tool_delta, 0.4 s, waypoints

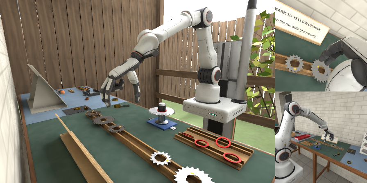R -70 191 658, 1 100 0, -94 1 -33, 111, tips 21 0 176, 34 132 178, 9 133 178, -14 57 93, -30 55 85. Base. Camera 302, 0 22 98, 100 2 0

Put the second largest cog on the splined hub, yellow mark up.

R464586563498499521500t500500500i500499500m500499500r500500500l501500500 B500500500
